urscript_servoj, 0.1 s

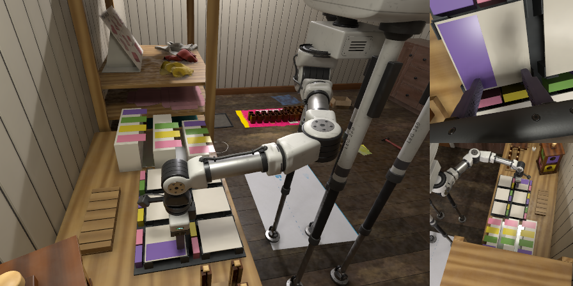R joints -71 85 98 73 -91 -81 -3, 743 335 47, 0 -6 -100, 2 -100 6, 62. Torso joints 663. Base. Camera 753 798 659, -18 -82 -55, -98 19 4
servoj([-1.2479, 1.4845, 1.7081, 1.2806, -1.5914, -1.4134, -0.0489])
rq_move(112)
set_torso([0.663])
set_base([0.000, 0.000, 0.0000])

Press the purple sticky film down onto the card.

servoj([-1.1571, 1.4834, 1.7025, 1.1497, -1.6107, -1.4143, -0.0047])
set_torso([0.660])
